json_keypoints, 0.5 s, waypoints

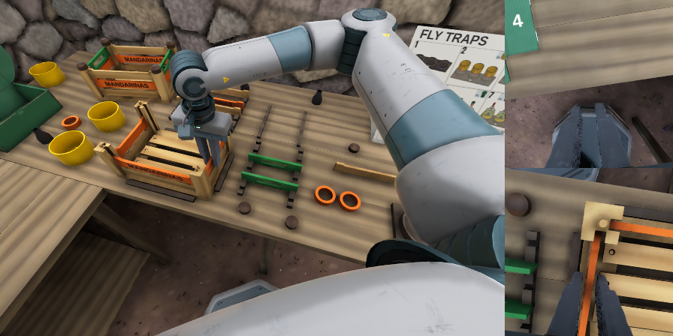R 514 -33 72, 0 -1 -100, 57 82 -1, 18. L 381 437 218, 0 0 -100, 82 -57 0, 18. Base. Head -18 54. Camera 124 -21 560, 55 -19 -81, -32 -95 0
{"right": {"points": [514.2, -32.6, 191.6, 503.4, -49.0, 71.7, 524.8, -17.9, 71.5]}, "left": {"points": [380.9, 437.6, 337.6, 396.8, 426.7, 217.7, 365.8, 448.3, 217.6]}, "base": [0.0, 0.0, 0.000], "head": [-0.323, 0.948]}

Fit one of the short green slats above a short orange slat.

{"right": {"points": [507.4, -44.4, 235.7, 498.9, -61.2, 115.7, 516.0, -27.6, 115.7]}, "left": {"points": [381.0, 437.7, 337.6, 396.9, 427.0, 217.6, 365.9, 448.5, 217.6]}, "base": [-0.1, 0.0, 0.000]}
